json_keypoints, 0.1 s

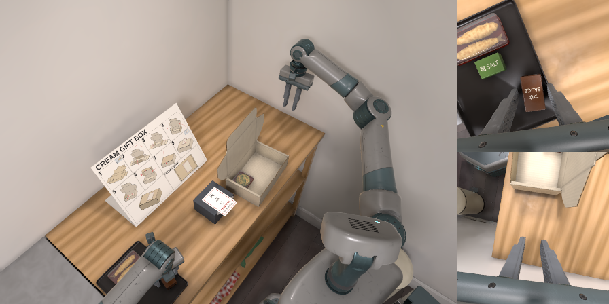R 675 -475 217, -2 6 -100, 95 32 0, 30. L 446 304 27, 14 0 -99, 0 -100 0, 58. Base. Camera 9 372 1182, 50 -39 -77, -61 -79 0
{"right": {"points": [676.9, -482.8, 336.5, 651.1, -483.2, 216.6, 698.6, -467.3, 216.8]}, "left": {"points": [428.9, 304.7, 145.3, 445.9, 265.1, 26.7, 445.6, 343.6, 26.4]}, "base": [0.0, 0.0, 0.000]}

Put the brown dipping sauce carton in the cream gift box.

{"right": {"points": [677.0, -482.9, 336.3, 651.2, -483.2, 216.5, 698.7, -467.3, 216.6]}, "left": {"points": [428.8, 304.8, 145.4, 445.8, 276.5, 26.8, 445.6, 332.2, 26.5]}, "base": [0.1, 0.1, 0.000]}
